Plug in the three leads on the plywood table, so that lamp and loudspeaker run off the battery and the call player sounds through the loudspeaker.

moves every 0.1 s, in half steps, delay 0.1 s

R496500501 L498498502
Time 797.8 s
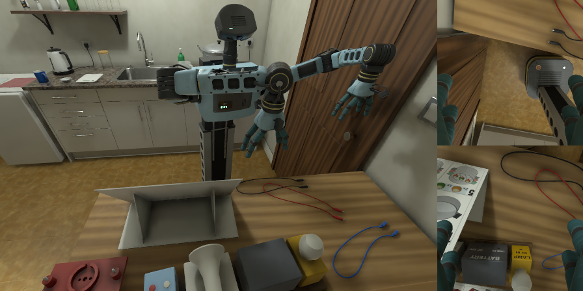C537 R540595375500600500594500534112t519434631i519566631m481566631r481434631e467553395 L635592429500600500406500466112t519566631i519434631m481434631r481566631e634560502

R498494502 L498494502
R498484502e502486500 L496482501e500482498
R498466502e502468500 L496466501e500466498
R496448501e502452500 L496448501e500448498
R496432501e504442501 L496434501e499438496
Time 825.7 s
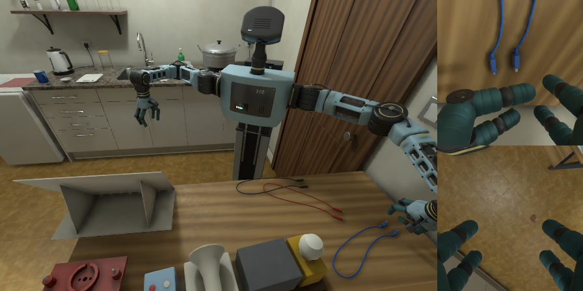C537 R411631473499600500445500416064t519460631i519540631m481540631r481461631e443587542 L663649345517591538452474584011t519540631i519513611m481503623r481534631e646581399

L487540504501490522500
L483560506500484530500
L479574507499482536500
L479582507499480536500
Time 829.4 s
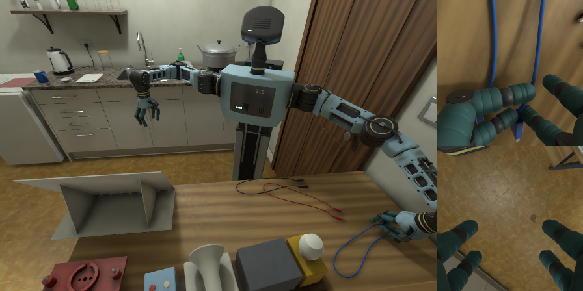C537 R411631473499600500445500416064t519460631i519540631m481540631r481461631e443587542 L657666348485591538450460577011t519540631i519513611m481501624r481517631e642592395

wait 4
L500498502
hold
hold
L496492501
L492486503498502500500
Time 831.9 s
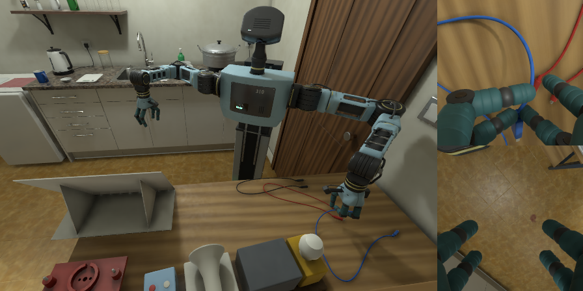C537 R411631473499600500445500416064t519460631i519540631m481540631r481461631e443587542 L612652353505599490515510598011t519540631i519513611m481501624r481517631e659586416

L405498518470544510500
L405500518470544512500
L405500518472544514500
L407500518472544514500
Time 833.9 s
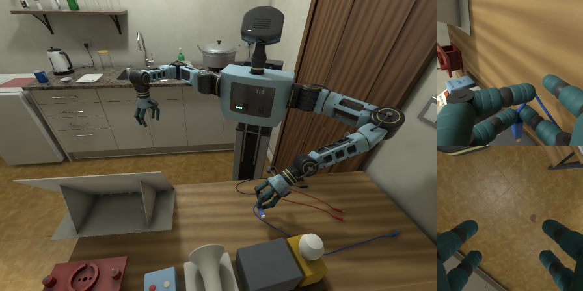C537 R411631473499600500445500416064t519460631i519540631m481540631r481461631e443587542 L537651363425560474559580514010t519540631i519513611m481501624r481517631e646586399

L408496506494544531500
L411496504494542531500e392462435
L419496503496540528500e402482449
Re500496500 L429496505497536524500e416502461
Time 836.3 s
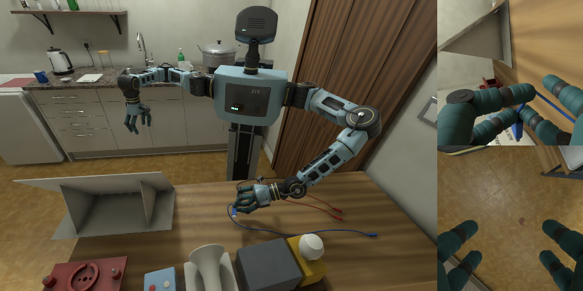C537 R403631453499600500458499409064t519460631i519540631m481540631r481461631e428587528 L519650361407535493536593497010t519540631i519513611m481501624r481517631e621581391

B517464574
B517465573
B516467569
B514470561
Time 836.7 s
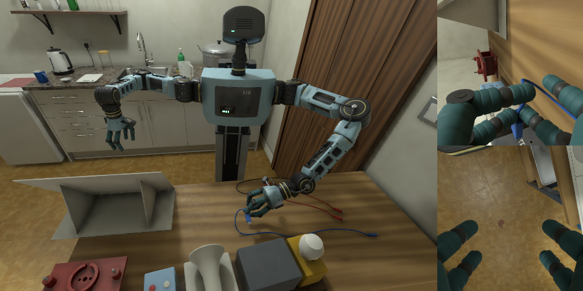C537 R396631420499600500478500402064t519460631i519540631m481540631r481461631e405587500 L529650355410536474536593505010t519540631i519513611m481501624r481517631e623581406

B511475550
B508482537
B504490522
hold
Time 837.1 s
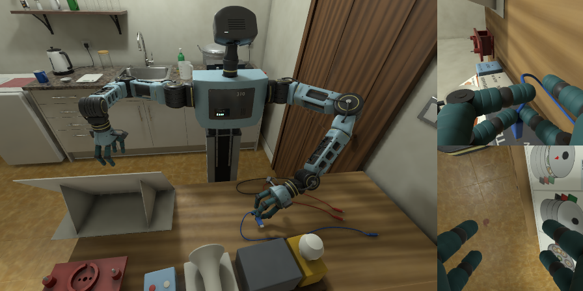C537 R396631399499600500491500400064t519460631i519540631m481540631r481461631e393587477 L537650353415536462535593510010t519540631i519513611m481501624r481517631e623581417

hold
hold
hold
hold
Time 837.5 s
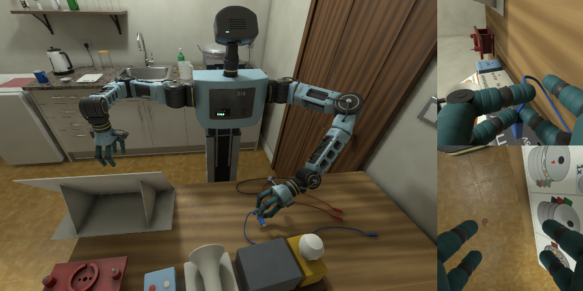C537 R397631399499600500492499400064t519460631i519540631m481540631r481461631e392587475 L538650353415535461534593510010t519540631i519513611m481501624r481517631e623581419

L503510494500502500500
L505520491500504502500
L509534481500508502500e481526479
Re500504500 L512544471500510502500e473540474
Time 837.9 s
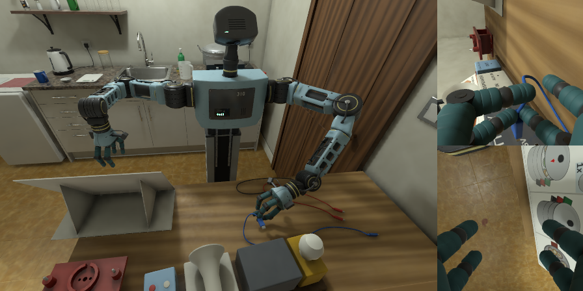C537 R396631399499600500492500400064t519460631i519540631m481540631r481461631e392587475 L538652352414535463534593509010t519540631i519513611m481501624r481517631e622582418

L513548465500510500500e471548474
L513546463500508500500e471550476
L510536471e480542485
L509524479500502500500
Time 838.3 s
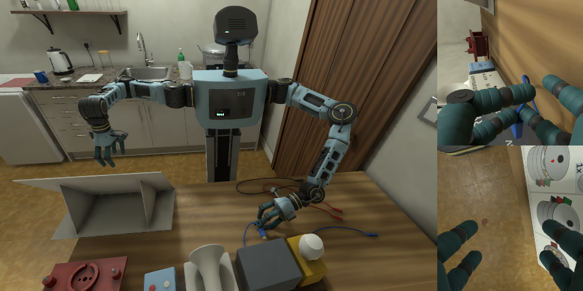C537 R396631399499600500492500400064t519460631i519540631m481540631r481461631e392587475 L539659346412535468534594508010t519540631i519513611m481501624r481517631e618588414

L506512489
hold
hold
hold
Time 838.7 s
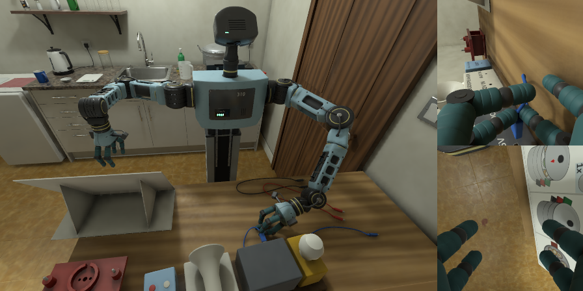C537 R396631399499600500492500400064t519460631i519540631m481540631r481461631e392588475 L540661344412535468534594507010t519540631i519513611m481501624r481517631e616591413

hold
L505500495
L508500487502500500500e494510497
L511500479
L513500476502500498500
L511500477503500494500
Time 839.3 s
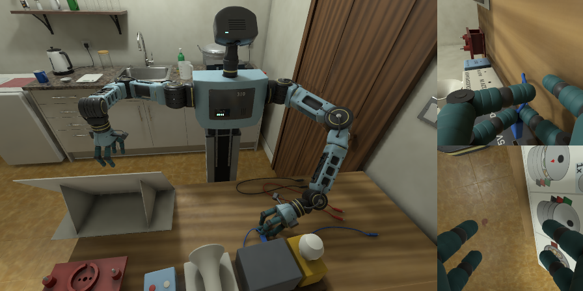C537 R396631399499600500492500400064t519460631i519540631m481540631r481461631e392587475 L541661342412535468534594508010t519540631i519513611m481501624r481517631e615592412

L506500483504500488500e489494490
L501498490505500478500e491476491
L499496494506500471500e491462491
L499494496509500465500e486450486
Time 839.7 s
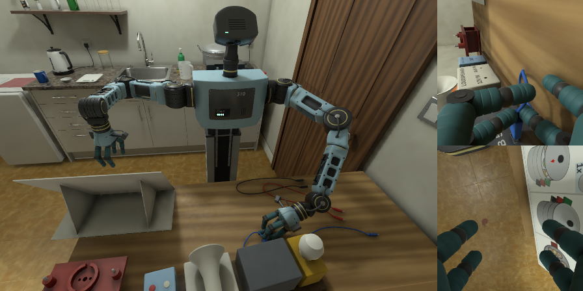C537 R396631399499600500492500400064t519460631i519540631m481540631r481461631e392587475 L542662339413540469539592510010t519540631i519513611m481500625r481517631e614592411

L498496498509500461500
L498496498509500461500e470438480
L498496498509500461500e462436479
L498496498509500461500e456440478
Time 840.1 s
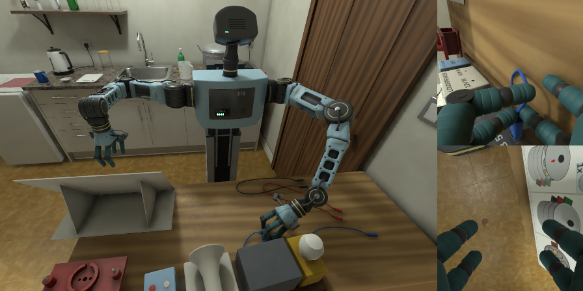C537 R396631399499600500492500400064t519460631i519540631m481540631r481461631e392587475 L541662339423557472555582514010t519540631i519513611m481500625r481517631e611583409

L498496498509500459500
L498496498509498459500e438436478
L498498498509498459500
L498498498509498459500e434448483
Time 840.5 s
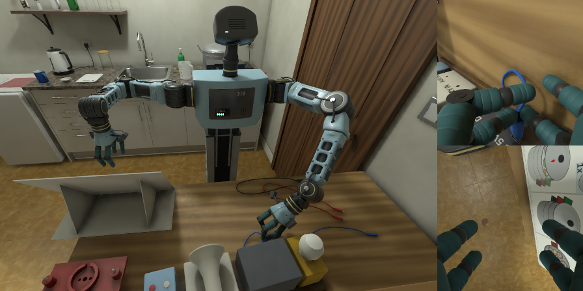C537 R396631399499600500492500400064t519460631i519540631m481540631r481461631e392587475 L541662339436572475571569518010t519540631i519513611m481500625r481518631e604574405

L499498496511500459500e437460486
L501498496511500459500e441472486
L501498496509500459500e441476488
L501498496509500459500e439482488
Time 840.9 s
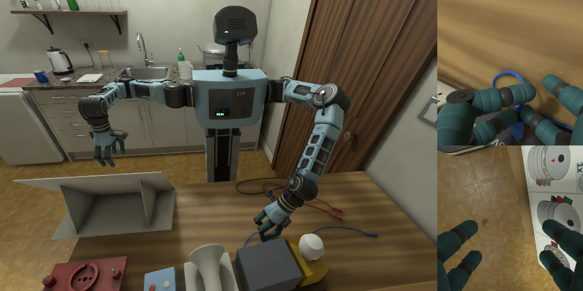C537 R396631399499600500492500400064t519460631i519540631m481540631r481461631e392587475 L540662339452585480583552521010t519540631i519513611m481500625r481517631e595567403

L499498496509500459500e439490488
L499498496509500459500
L499500496507500461500
L499500496507500461500
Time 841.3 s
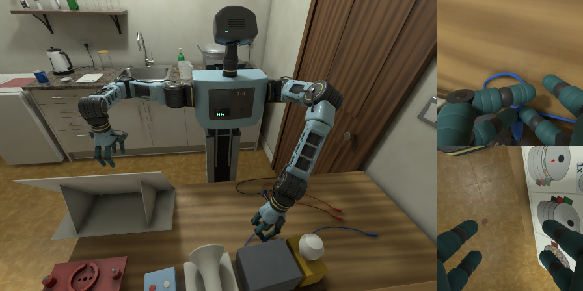C537 R396631399499600500492500400064t519460631i519540631m481540631r481461631e392587475 L540662339471595485592532523010t519540631i519513611m481500625r481517631e586565401

L499500496507500461500
L499500496509500459500
L499502496509500459500
L499502496509500461500e445536491
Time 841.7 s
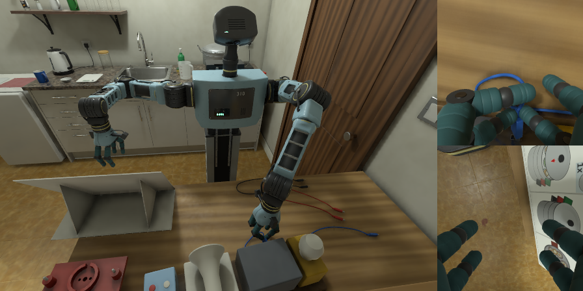C537 R396631399499600500492500400064t519460631i519540631m481540631r481461631e392587474 L540662339491599490596511524010t519540631i519513611m481500625r481517631e576565400

L499502496509500465500
Le473532494
L502500498
L504500499498500500500e514508498
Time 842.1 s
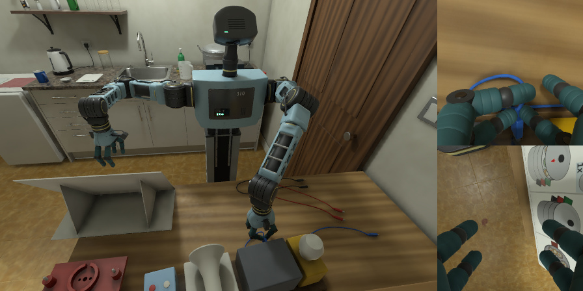C537 R396631399499600500492500400064t519460631i519540631m481540631r481461631e392587474 L540663339509599495597492525010t519540631i519513611m481500625r481517631e568570399

L506498499497500508500e533504498
L506498499496500514500
L504498499496500516500
L504498499496500516500e538500501
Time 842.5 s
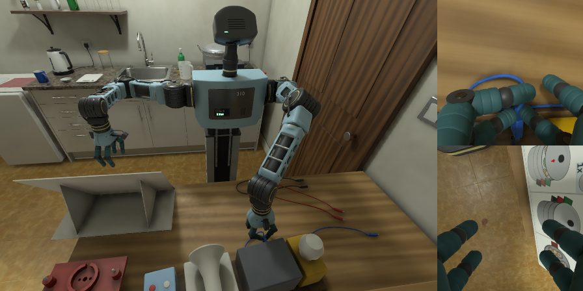C537 R396631399499600500492500400064t519460631i519540631m481540631r481461631e392587475 L540663339508600494597494525010t519540631i519513611m481500625r481517631e572571399

L504498499496500512500
L504498499497502508500
hold
hold
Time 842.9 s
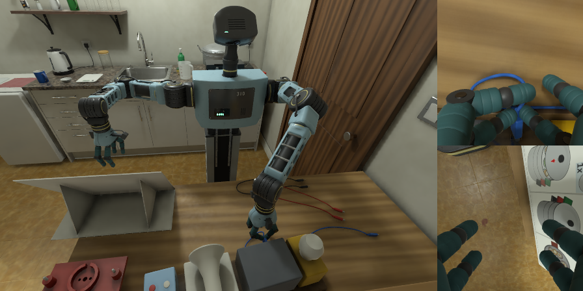C537 R396631399499600500492500400064t519460631i519540631m481540631r481461631e392587475 L540663339502600493597500525010t519540631i519513611m481500625r481517631e576570399

hold
hold
L501500504500500502500e512506500
L501500510499500506500e524504501
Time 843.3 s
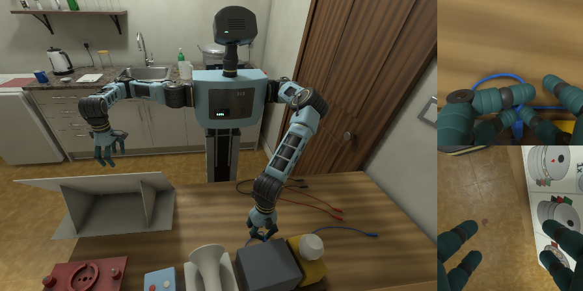C537 R396631399499600500492500400064t519460631i519540631m481540631r481461631e392587475 L540662339501600492597501525010t519540631i519513611m481500625r481517631e577570399

L502500514496500516500e546500504
L502498518493502525500e565498509
L504494517489500537500e585500515
L504494515488500545500e592508520
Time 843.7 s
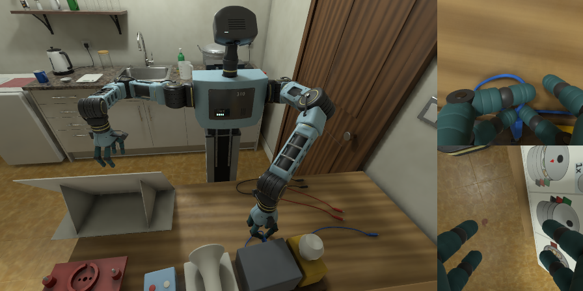C537 R396631399499600500492500400064t519460631i519540631m481540631r481461631e392587475 L540663340493599490596509525010t519540631i519513611m481500625r481516631e582570399

L507496509487500551500e596522523
L507498505487500553500
L508498503487500553500
L510498503487500553500
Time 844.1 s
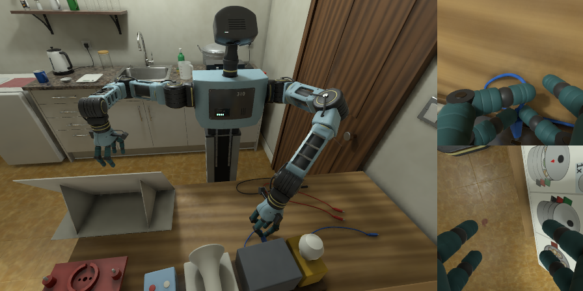C537 R396631399499600500492500400064t519460631i519540631m481540631r481461631e392587475 L540662341468593483591535523010t519540631i519513611m481500625r481516631e597572403

L509498505487500553500
L509498505485500552500
L512498504485500552500
L512500504485500552500
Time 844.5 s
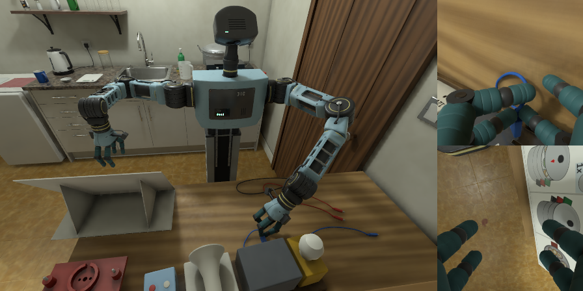C537 R396631399499600500492500400064t519460631i519540631m481540631r481461631e392587475 L540662342444580478578560520010t519540631i519513611m481500625r481516631e610581408

L512502502487500555500
L512502502487500555500
L512504504485500554500
L512504504485498552500
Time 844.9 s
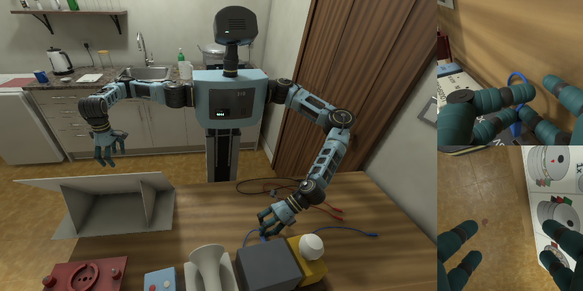C537 R396631399499600500492500400064t519460631i519540631m481540631r481461631e392587475 L540661342424560473558580515010t519540631i519513611m481500625r481516631e618596416

L510504503486498545500
L510502503489498537500
L506502503493500525500
L504500503
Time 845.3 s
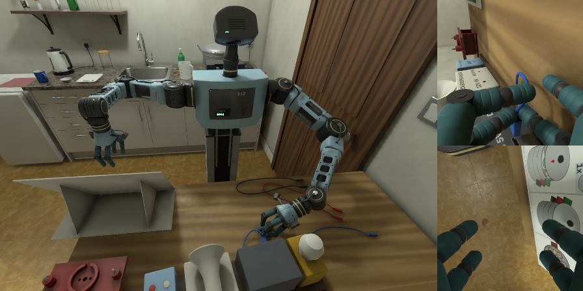C537 R397631399499600500492500400064t519460631i519540631m481540631r481461631e392587475 L541661342413539469538592509010t519540631i519513611m481500625r481516631e620610422

hold
hold
hold
hold
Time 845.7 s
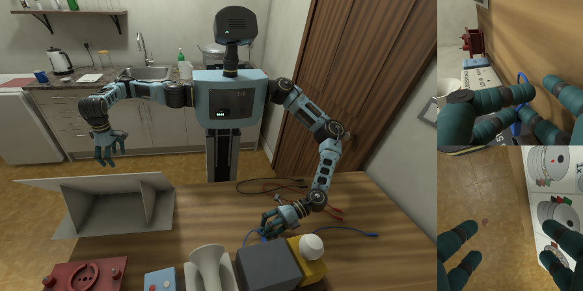C537 R396631399499600500492500400064t519460631i519540631m481540631r481461631e392587475 L541661342412535469534594508010t519540631i519513611m481500625r481516631e619613424

L502498500500496500500
L503498496500492500500
L503498494502490498500
L503498490502490498500
L504498488
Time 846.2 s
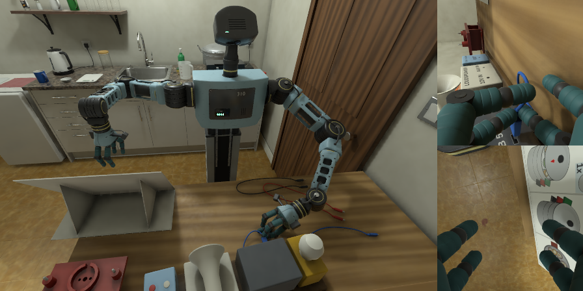C537 R396631399499600500492500400064t519460631i519540631m481540631r481461631e392587475 L542661341413536466534593510010t519540631i519513611m481500625r481516631e620613424

L504498488
L503500490
hold
hold
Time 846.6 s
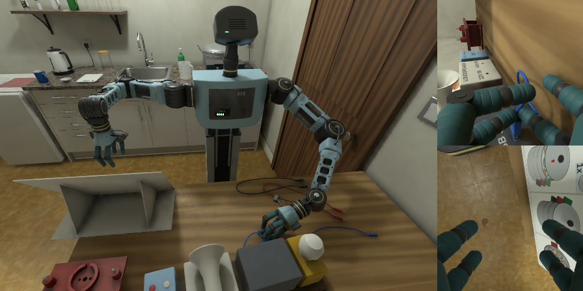C537 R396631399499600500492500400064t519460631i519540631m481540631r481461631e392587475 L542661339414536465535593511010t519540631i519513611m481500625r481516631e619612423

L504500497
hold
hold
hold
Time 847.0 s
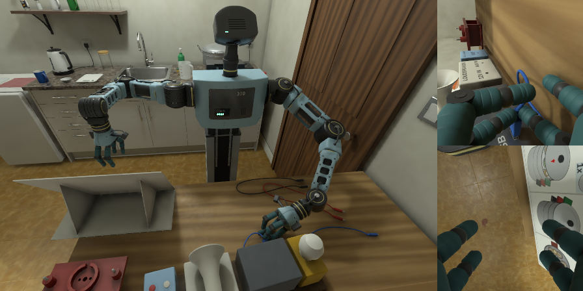C537 R396631399499600500492500400064t519460631i519540631m481540631r481461631e392587474 L542661339414536465535593511010t519540631i519513611m481500625r481516631e619613423

L503498496
L503498494
L503498492
L505498491
hold
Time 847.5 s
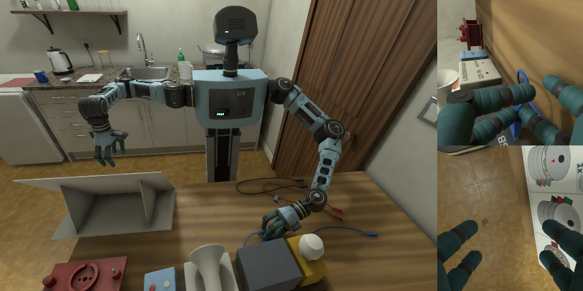C537 R396631399499600500492500400064t519460631i519540631m481540631r481461631e392587475 L542661339414536465535593511010t519540631i519513611m481500625r481516631e619613423

hold
hold
hold
L505500493498498502500
hold
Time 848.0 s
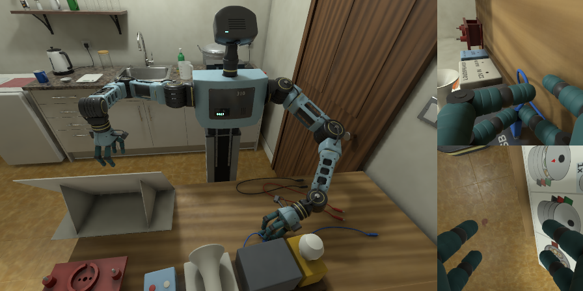C537 R396631399499600500492499400064t519460631i519540631m481540631r481461631e392587475 L542661339414536465535593511010t519540631i519513611m481500625r481516631e618613422

L505500495497498506500
L507500495497500508500
L507500495497500508500
L505500495497500506500
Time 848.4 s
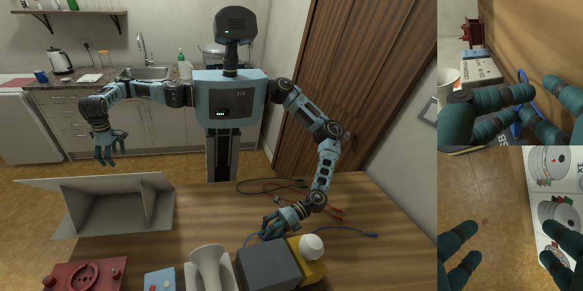C537 R396631399499600500492499400064t519460631i519540631m481540631r481461631e392587475 L542661339413534464532594511010t519540631i519513611m481500625r481516631e618614423

hold
hold
hold
L505500493
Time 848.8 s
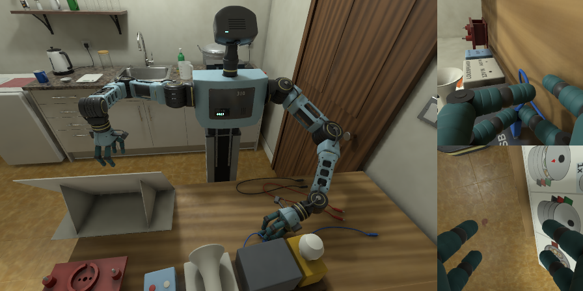C537 R396631399499600500492499400064t519460631i519540631m481540631r481461631e392587474 L542661339412532464530595510010t519540631i519513611m481500625r481516631e618615423

L506500489
hold
L506500487
hold
